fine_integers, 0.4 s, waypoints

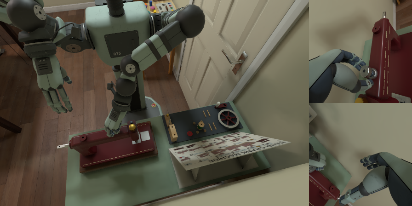R 437 -185 479, 0 0 -100, 100 0 0, 81, tips 13 -10 103, 18 89 104, 3 90 105, -11 90 102. L 464 -99 251, 0 1 -100, -71 71 0, 32, tips 12 -17 104, 20 -61 106, 5 -61 105, -8 -34 55. Base. Camera 750 -7 849, -52 13 -85, 24 97 0
43734,-18534,47851,-22198,-22210,16,8060,1253,-1034,10330,1775,8898,10428,330,8962,10529,-1055,8989,10218,46427,-9855,25129,-12036,28986,104,3179,1225,-1698,10415,1963,-6142,10553,516,-6133,10509,-827,-3368,5530,0,0,0

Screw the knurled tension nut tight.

43739,-18666,47811,-22196,-22204,22,8060,1251,-1032,10330,1776,8896,10428,329,8961,10529,-1056,8988,10219,46496,-10054,25118,-19957,24236,51,3184,1227,-1648,10417,1960,-6135,10555,517,-6188,10558,-831,-3416,5479,-11,-2,2
